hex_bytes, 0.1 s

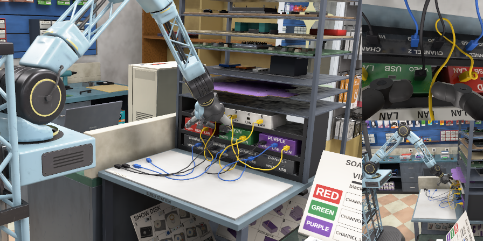R 161 421 1702, 32 72 61, -84 -8 53, 22, tips 0 -24 158, 30 124 157, 0 21 160, -30 124 157. Base. Camera 579, 1 23 97, 100 -3 0

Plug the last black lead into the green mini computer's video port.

8218147C5800800800D9F800800800800800800800800800800800800800800800
